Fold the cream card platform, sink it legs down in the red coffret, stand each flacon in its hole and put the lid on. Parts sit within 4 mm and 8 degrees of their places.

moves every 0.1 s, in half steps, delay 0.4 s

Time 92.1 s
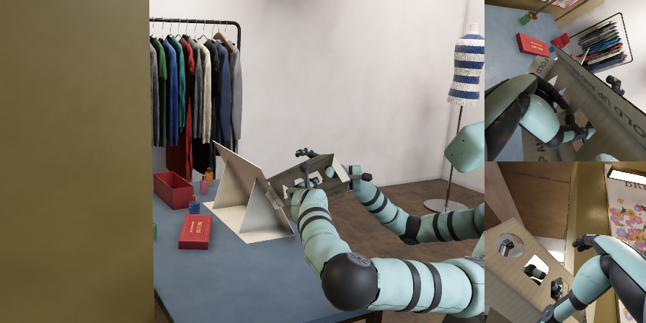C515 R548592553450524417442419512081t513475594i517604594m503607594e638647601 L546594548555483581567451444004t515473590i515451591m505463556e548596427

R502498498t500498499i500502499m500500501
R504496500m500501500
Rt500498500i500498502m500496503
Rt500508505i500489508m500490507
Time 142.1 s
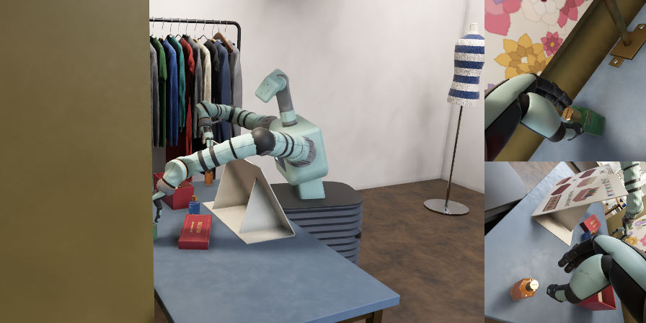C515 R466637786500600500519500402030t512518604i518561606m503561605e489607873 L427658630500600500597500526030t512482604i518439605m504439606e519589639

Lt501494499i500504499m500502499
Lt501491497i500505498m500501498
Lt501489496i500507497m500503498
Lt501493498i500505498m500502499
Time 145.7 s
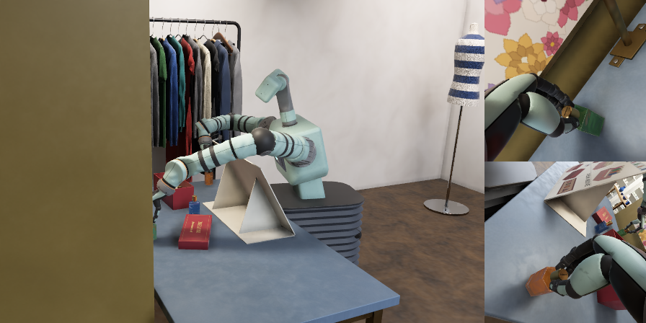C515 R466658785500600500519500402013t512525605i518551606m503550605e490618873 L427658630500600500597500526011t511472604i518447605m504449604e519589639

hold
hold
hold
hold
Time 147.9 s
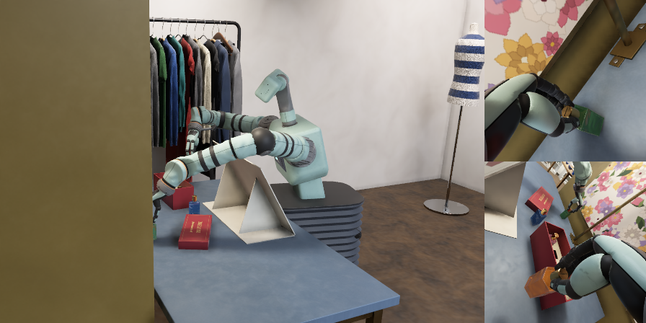C515 R447635760495599484471484406010t512527604i519550606m503549605e475613857 L427658630500600500597500526011t512472604i518447605m504449604e520589639

R467488451488530503500
R481514470492518503500
R493532489
R500524500
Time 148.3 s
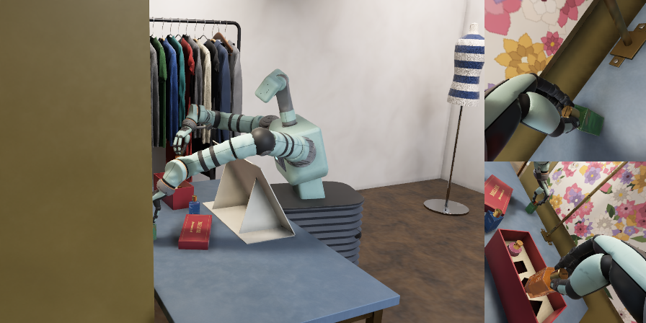C515 R437628746489597477448475419010t512527604i519550606m503549605e468610845 L427658630500600500597500526011t512472604i518447605m504449604e520589639

hold
hold
hold
R502516504498502500500
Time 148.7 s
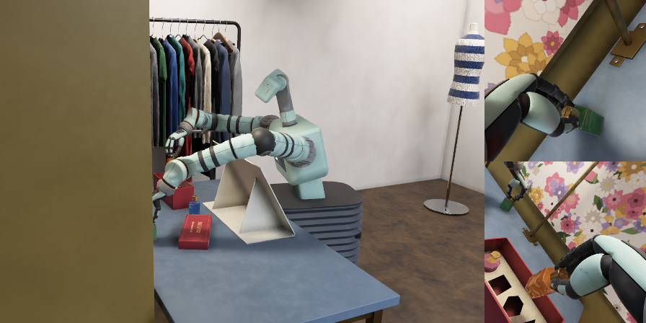C515 R431631738485595473437470428010t512527604i519550606m503549605e466613838 L427658630500600500597500526011t512472604i518448605m504449604e520589639

R502534504496502500500
R502542504496500500500
R502544504
R504538502
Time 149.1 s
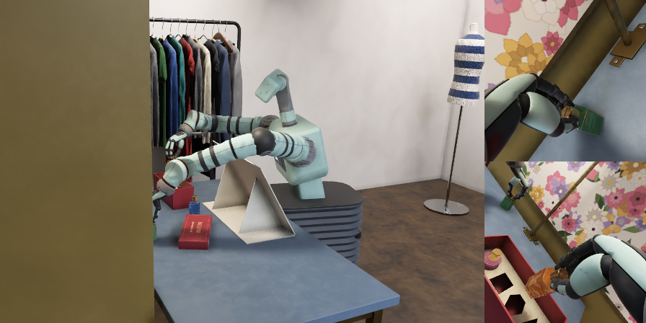C515 R431632738484595473437469429010t512527604i519550606m503549605e466614838 L427658630500600500597500526011t512472604i518448605m504449604e520589639

R504530500t503514496 Lt503492497m500503499
R502520500
R502510504
R505502509
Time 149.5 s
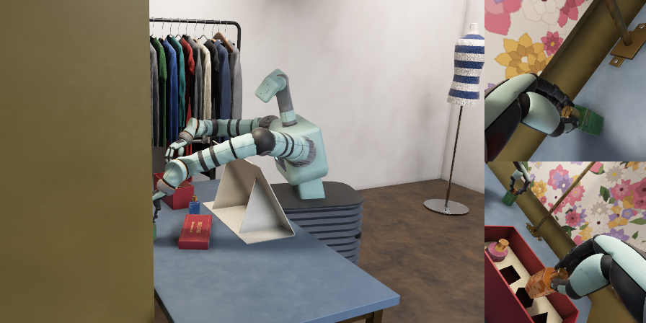C515 R431641738484594471437468430010t512527604i519550606m503549605e467621840 L427658630500600500597500526011t512472604i518448605m504449604e520589639

R507498511
R507496509
R508496505
R502498500504500498500 Lt500492498m500501499
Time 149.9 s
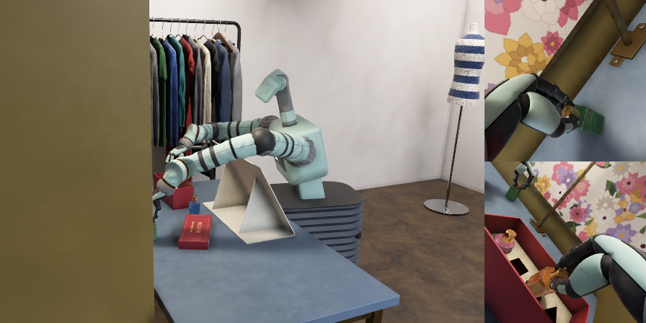C515 R431647738484594471437468430010t513526604i519550606m503549604e467624840 L427658630500600500597500526011t513473604i518447605m503450604e520589639

R498500498509500495500
R495502491513500491500
R493506487517500490500
R493508487517500490500
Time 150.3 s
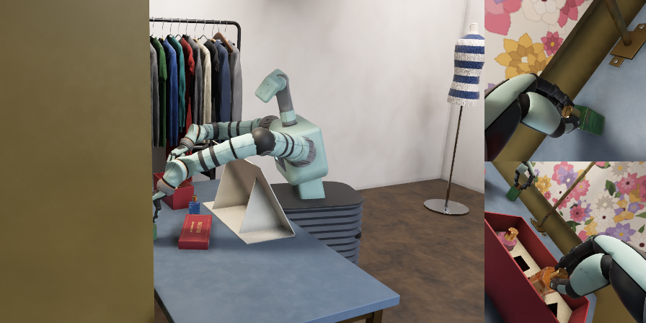C515 R432647740484594471437468430010t513526604i519550606m503549604e468624841 L427658630500600500597500526011t514473604i518447605m503450604e520589639

R497506490515500491500
R500500496
hold
R502496502
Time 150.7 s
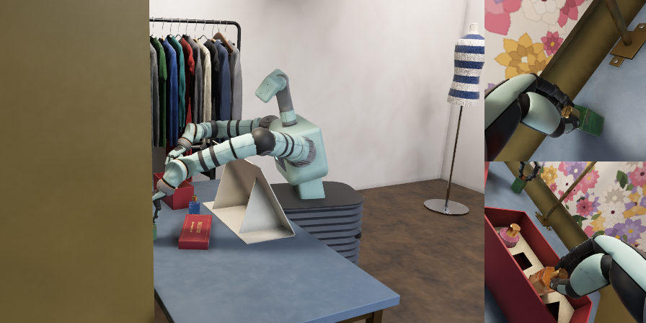C515 R431649738490598480435479427010t513526604i519550606m503549604e466621836 L427658630500600500597500526011t513473604i518448605m503450603e520589639

hold
R502498502502502500500
R498504496506502497500
R495512489513500493500
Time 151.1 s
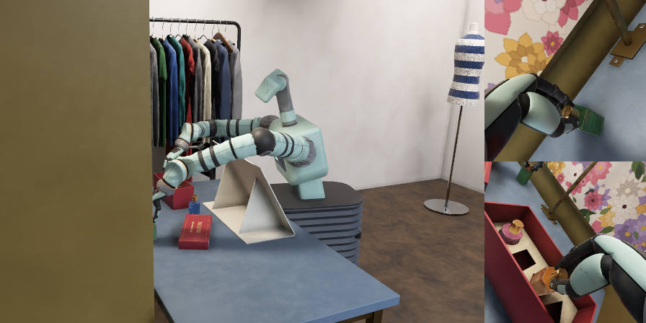C515 R430650736494599487434486426010t513526604i519550606m504549604e464619832 L427658630500600500597500526011t513473604i518448605m503450603e520589639

R495518491513500491500
R499518494511500493500
R500514498
R502512502
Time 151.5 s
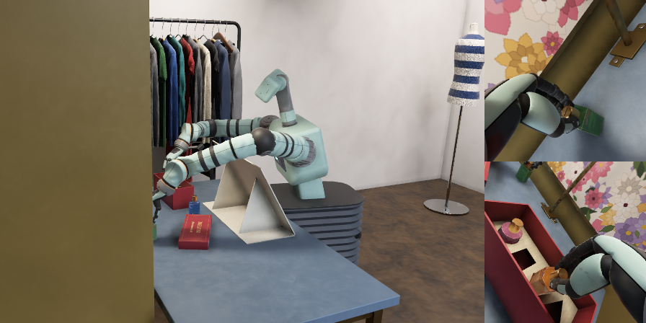C515 R430651736495599489434489426010t513526604i519550606m504549604e464619830 L427658630500600500597500526011t513473604i518448605m503450603e520589639

R502508502
R502502502
hold
hold
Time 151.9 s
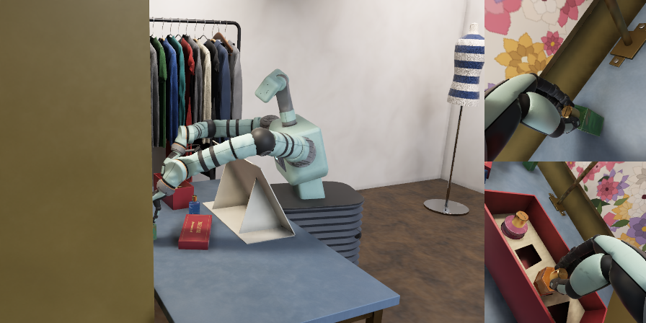C515 R429656734500600497433498425010t513526604i519550606m504549604e463618825 L427658630500600500597500526011t513473604i518448605m503450603e520588639

R502500502t501508498i499494498m500499500
Rt500499500i500499500m500499500
Ri500501500m500501500
Rt500498500i500502500m500502500
Rt500498500i500502500m500503500
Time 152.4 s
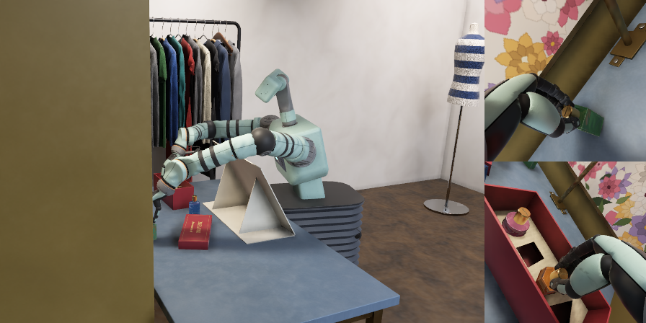C515 R429657734500600497433498425010t513526604i519550606m503549604e463619825 L427658630500600500597500526011t513473604i518448605m503450603e520589639

Rt500498500i500503500m500503500
Rt500495500i500506499m500506500
Rt500497500i499505499
Rt500499500m500504501
Rm500504501
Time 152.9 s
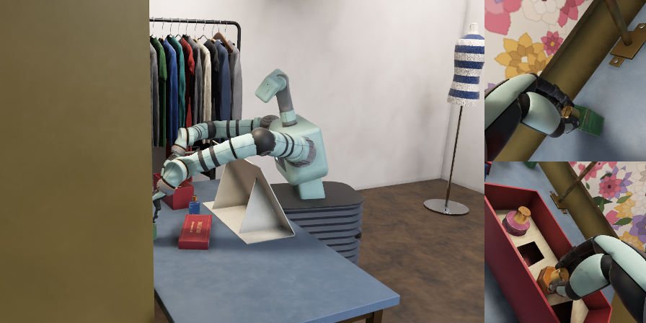C515 R429658734500600497433498425016t513524604i519553606m503551605e463620825 L427658630500600500597500526011t512473604i518448605m503450603e520589639

hold
Rm500503500
R502484502m500503500 L502484502
R502462502 L502460504
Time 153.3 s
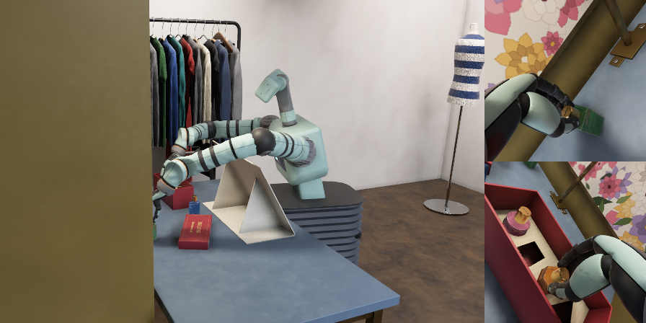C515 R429658734500600497433498425023t513521605i518558605m503556605e463620825 L427658630500600500597500526011t512473604i518448605m503450603e520589639

R503440506m500501500 L509446509498506500500
R505426515m500499500 L518444518498514500500t500491498
R509428535500498500500t500499500 L526452525500522500500t500490497i499508498m501503499
R514444564502496500500 L531464533500530500500t500488496i499509497
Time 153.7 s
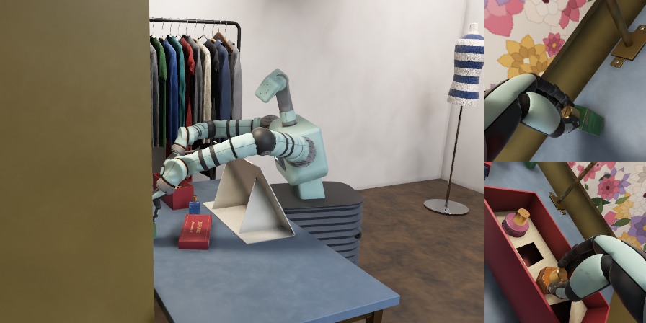C515 R429655734500600497433498425025t513521605i518558605m503559605e463619825 L427656630500600500597500526011t512473604i518448605m503450603e520588639

R516458584502494500500i500501500m500501500 L535474537500534500500t501488496
R517466594502494498500t500499500m500501500 L537476538500536500500
R517470598502494498500t500499500i500501500 L537476536500536498500t502488496
R517472598502494498500t500499500 L537478536500534498500
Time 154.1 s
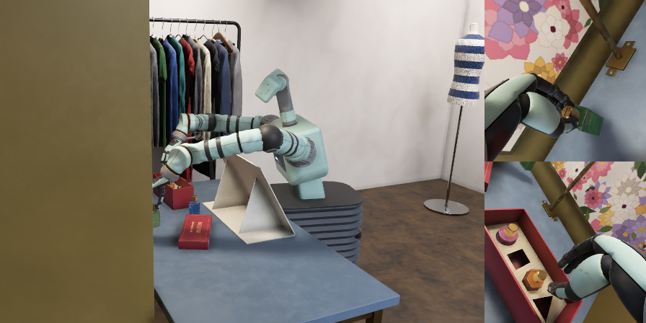C515 R430641740499600497434498425025t513521604i518558605m503558605e463611828 L431646634500600500599500513011t512472604i518448605m504450604e525585637

R519472596502494498500t500498500i500501500m500501500 L537478536502534498500
R519472596502494498500 L537476536502536498500e516498496
R517474594502494498500i500501500m500501500 L537476536502536500500e514494497
R516474588502494498500i500501500m500501500 L537476536500534500500e515500495
